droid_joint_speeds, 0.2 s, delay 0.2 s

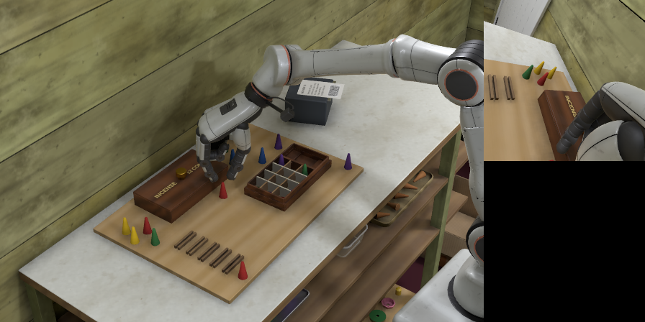R joints -9 13 97 24 54 -79, 641 210 78, 2 4 -100, 60 80 4, 6, tips 21 47 176, 23 86 178, 8 62 105, -14 57 94, -30 55 84. Torso joints 304. Camera -393 1241 1182, 55 -59 -59, -74 -68 -2

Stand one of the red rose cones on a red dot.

[0.00, 0.01, 0.03, 0.04, -0.04, -0.03, 0.96, 0.000, 0.000, 0.000, 0.000, 0.000, 0.000, 0.000, 0.000, 0.000, 0.000, 0.000, 0.000, 0.000, 0.000, 0.000, 0.000]
